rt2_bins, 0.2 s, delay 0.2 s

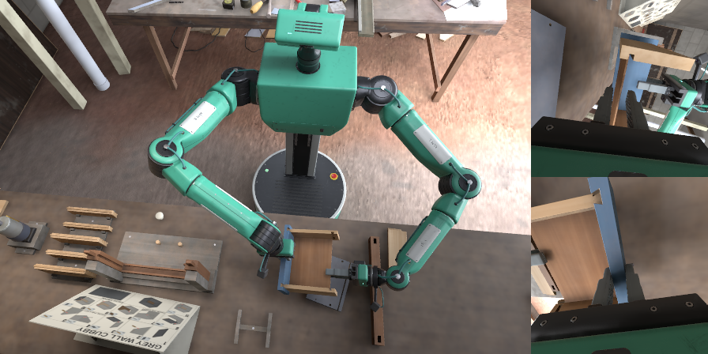R 621 -20 172, 1 27 -96, -1 -96 -27, 18. L 651 135 145, -1 -97 -24, 1 -24 97, 20. Base. Camera 899 13 1269, -46 -11 -88, -13 99 -5

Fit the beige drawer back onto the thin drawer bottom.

0 128 128 128 128 128 128 255 124 163 127 148 128 128 116 128 128 128
